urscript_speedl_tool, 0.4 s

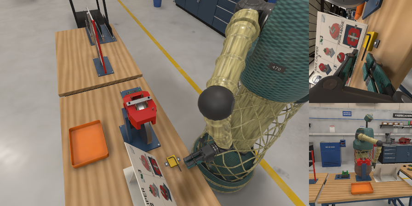R 192 900 408, -89 26 -37, 23 97 10, 25. Base. Camera 944, 1 72 69, 100 -1 0

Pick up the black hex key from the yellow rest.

speedl(in_tool([-0.004, 0.004, 0.019, 0.00, 0.00, 0.00]), a=5)
rq_move(198)
set_base([0.000, 0.000, 0.000])
